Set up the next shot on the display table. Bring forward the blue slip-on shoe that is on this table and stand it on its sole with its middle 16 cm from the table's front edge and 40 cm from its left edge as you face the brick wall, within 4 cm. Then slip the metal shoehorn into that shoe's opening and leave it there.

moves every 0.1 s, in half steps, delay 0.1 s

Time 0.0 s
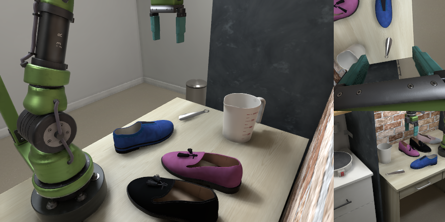C529 R498528421500600500426500567094e452484360

hold
R496508496500502500500
R490522489500504500500
R483538479500506500500
R476554470500508500500
R469566464500510500500
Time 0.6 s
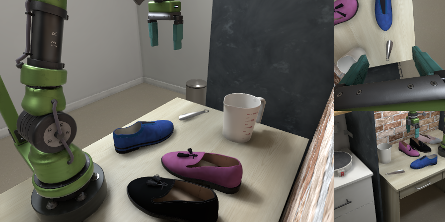C529 R496534418500600500428500569094e449482357

R464574460500512500500
R463580458500512500500
R462582456500512500500
R462580456500512500500
R462580456500512500500
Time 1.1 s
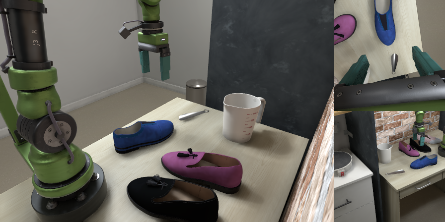C529 R486556407500600500436500577094e441479347

R461582457498514501500
R463580458498514501500
R469578464500510500500
R478574473500506500500
R486562485500504500500
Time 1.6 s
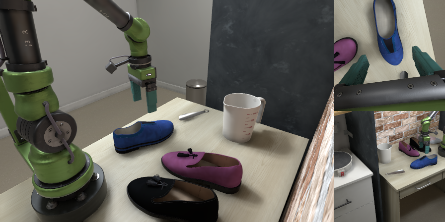C529 R477577396500600500445500583094e438478343

R494544492
R498526496
R500510500
hold
hold
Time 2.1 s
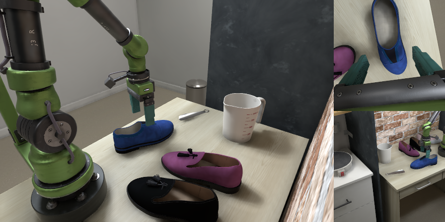C529 R476586395500600500446500584094e440479346

R495516498
R490532494
R487546491
R487552493500502500500
R491556496
R494556496
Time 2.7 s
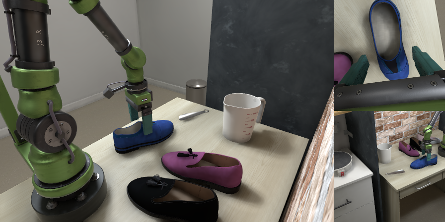C529 R473593393500600500446500584094e443480350

R496550497
R500538500
R500520500
R500506500
hold
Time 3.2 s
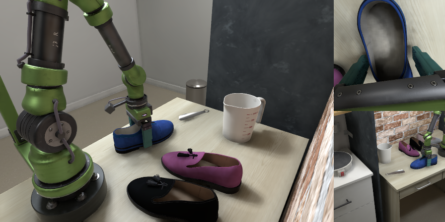C529 R472606393500600500447500585094e449483359

hold
R500500500500500500464
hold
hold
hold
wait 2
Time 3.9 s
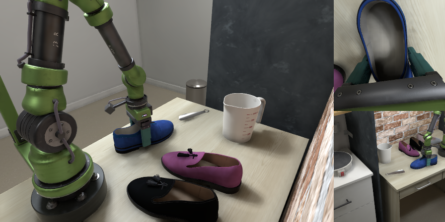C529 R472606393500600500447500585075e449483359

hold
hold
R500490500
R500476500
R502454499500496500500
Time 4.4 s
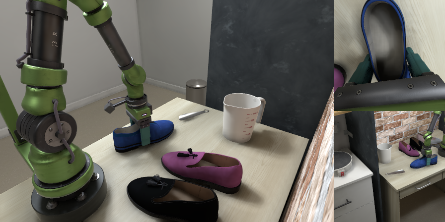C529 R472605393500600500447500585068e449482358

R501432497500492500500
R503432492500478500500
R505450484500458500500
R505474479500446500500
R505496479500442500500
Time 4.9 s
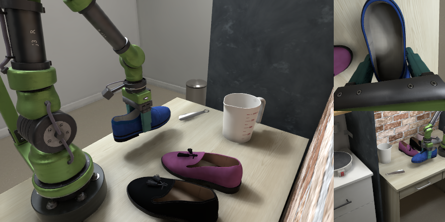C529 R473591390500600500429500570068e441479346

R507508479500442500500
R506510477500442500500
R506510477500442500500
R507510479500440500500
R505508479500444500500
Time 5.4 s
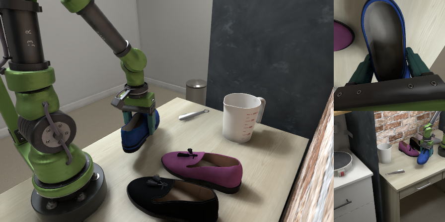C529 R475593384500600500403500523068e440479344

R505508479500450500500
R505506484502460499500
R504504489500470500500
R502500495499482498500
hold
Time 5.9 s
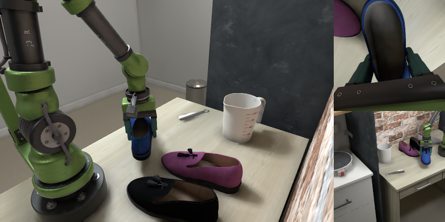C529 R476595380500600500401500484068e440479344

hold
R500514500501500502500
R500530500
R499540498
R500542500
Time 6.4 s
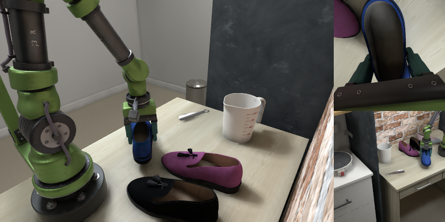C529 R476599380500600500401500483068e443479346

R500534500
R500522500
R498510501
hold
R500500500
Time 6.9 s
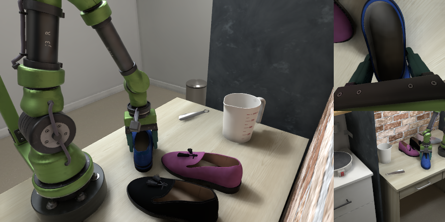C529 R476606380500600500401500483068e449481353

hold
R500500500500500500526
hold
hold
hold
hold
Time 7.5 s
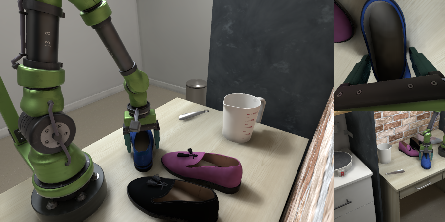C529 R476606380500600500401500483082e449481353

hold
R500498500
R500484500
R500464500
R504440503
R506422508500502500500
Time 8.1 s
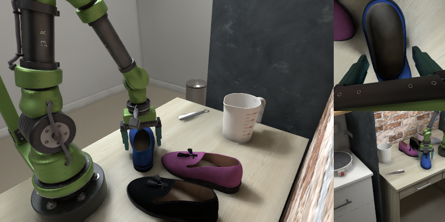C529 R476602380500600500401500483094e446480349

R513416525500510500500
R522422545500520500500
R536448567500530500500
R545476585500536500500
R549500592500538500500
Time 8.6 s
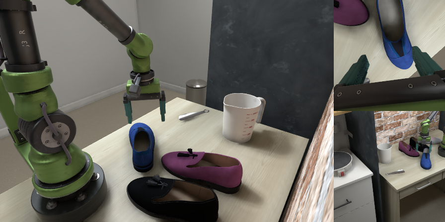C529 R481583389500600500400500497094e439478343

R552512590500540500500
R556518588500540500500
R560520584500540500500
R565520579502542499500
R570520577502542499500
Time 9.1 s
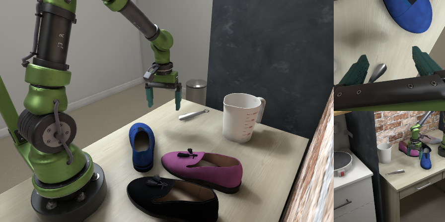C529 R495585413500600499406500533094e454485363

R576520571502540499500
R581520567502540499500
R585520562502540499500
R589520556502540499500
R591520553502540499500
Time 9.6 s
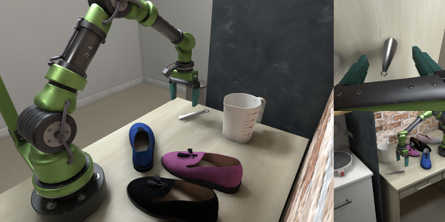C529 R515590432499600500424500566094e468500380

R590522551500540500500
R579532545499534498500
R563542536501526497500
R538544521502516499500
R517538507
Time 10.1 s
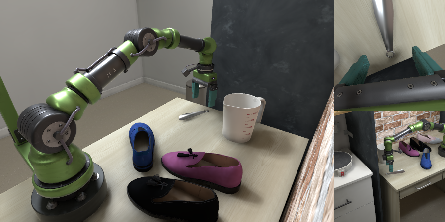C529 R536597444500600499449500586094e481526392

R505522502
hold
hold
hold
R500512500500500500460
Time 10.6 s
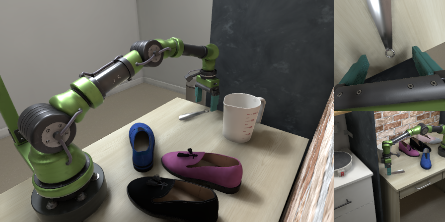C529 R538603445500600500452500588094e483532392

R500524500500500500460
R500528500500500500460
R500526500500500500460
R498522501500500500469
R500516500
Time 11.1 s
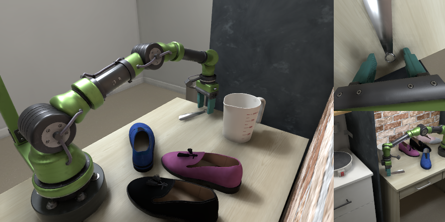C529 R538608445499600500452500588054e484534393

hold
hold
R500500500
hold
hold
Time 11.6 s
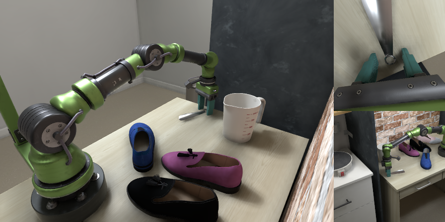C529 R538610445500600500452500588044e484535393

hold
hold
R500500500500500500460
R500500500500500500460
R500500500500500500472
hold
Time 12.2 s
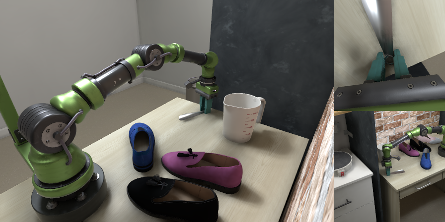C529 R538610445500600500452500588022e484534393

R500490500
R500474500
R496452491499506498500
R486434476498514496500
R475432454496524493500
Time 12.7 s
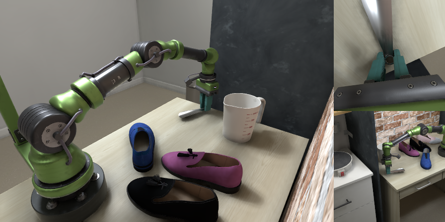C529 R538605445500600500453500588022e483531392

R462446434495536489500
R456460417492544488500
R450468409492548488500
R449468407492548488500
R449468407491550487500
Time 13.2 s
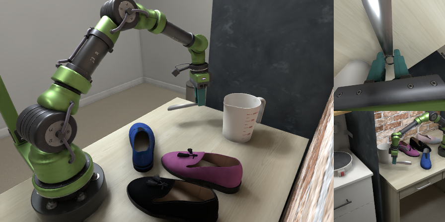C529 R530592429508600495481507598022e467504384

R451468406491550487500
R448468405491550487500
R448468405491550487500
R449468407491550487500
R449468407491550487500
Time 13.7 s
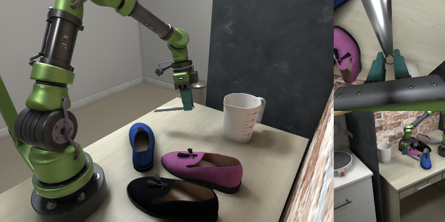C529 R514582401516597482532512594022e450488372

R448468405491550487500
R448466405491550487500
R446466406491552487500
R446466406491552487500
R448466405491550487500
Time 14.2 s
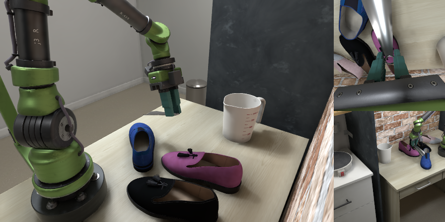C529 R500574376517593468572511569022e440480351

R448466405491550487500
R447464408491550487500
R449470412491550487500e492514399
R452486419492546488500
R464504437493534490500
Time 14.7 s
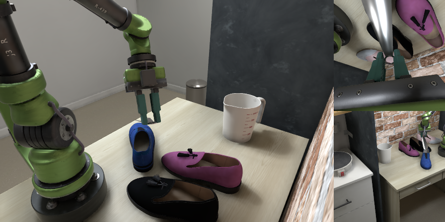C529 R487566354511589457594504534022e437480321

R480520465495520494500
R494524487
R499514498
hold
R500500500
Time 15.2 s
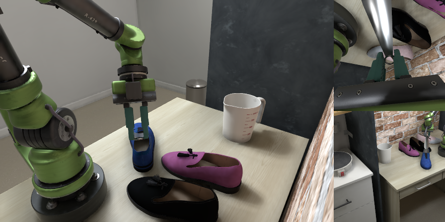C529 R480569343507587451599500513022e436481317

hold
R499506503
R500520509
R499536516
R497546521
R496550524
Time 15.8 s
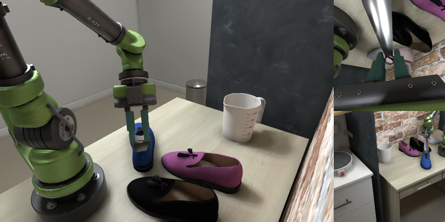C529 R480573345507587451599500513022e437480322

R495548525501500502500
R496540524
R498530519
R500522513
R498518510
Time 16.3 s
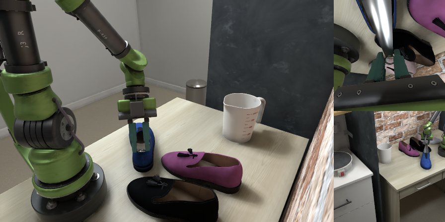C529 R479585351506587451599501513022e439478341

R497512508
R498506505
hold
hold
hold
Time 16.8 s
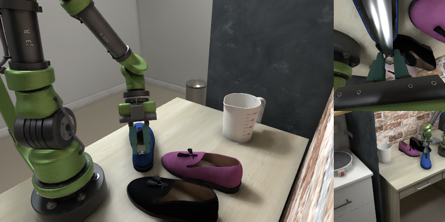C529 R479588352506587451599501513022e439479345

R500500500500500500540
R500500500500500500540
R500500500500500500540
R500500500500500500540
R500500500500500500540
R500500500500500500540
R500500500500500500532
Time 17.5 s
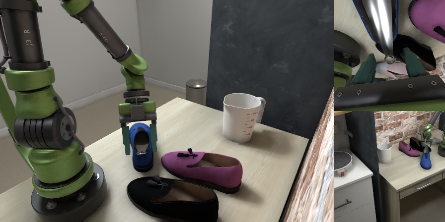C529 R479588352506587451599501513062e439479345

hold
hold
hold
R501492502
R500478504
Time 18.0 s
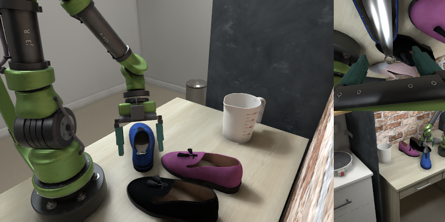C529 R479588352506587451599501513094e439479345

R498458510
R498436514
R498422514
R498420510
R498430505e502506445
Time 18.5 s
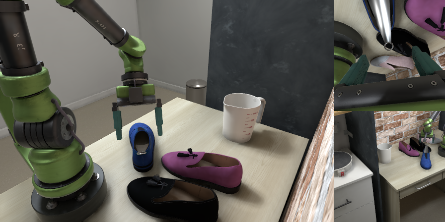C529 R479577355506587451599500513094e438478332

R499448503
R501468502
R500484500
hold
hold
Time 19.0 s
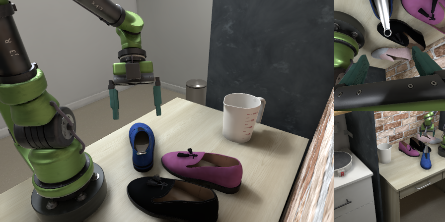C529 R478562356506587451599501513094e438479324

hold
hold
hold
hold
hold
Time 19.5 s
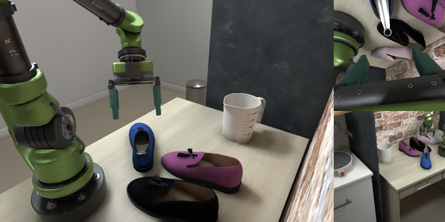C529 R478562356506587451599501513094e438479324

hold
hold
hold
hold
hold
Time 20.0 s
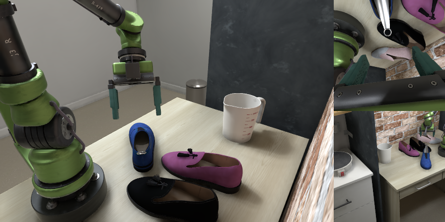C529 R478562356506587451599501513094e438479324

done
